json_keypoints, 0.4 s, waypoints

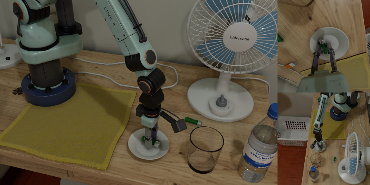R 370 161 29, -4 8 -100, 50 -86 -9, 19. Camera 776 -133 582, -67 41 -62, 51 86 2
{"arm": {"points": [374.5, 151.0, 148.2, 359.9, 177.4, 30.4, 379.4, 143.6, 26.9]}}

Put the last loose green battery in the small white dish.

{"arm": {"points": [374.3, 154.6, 165.3, 356.0, 187.5, 48.2, 383.0, 140.8, 43.3]}}
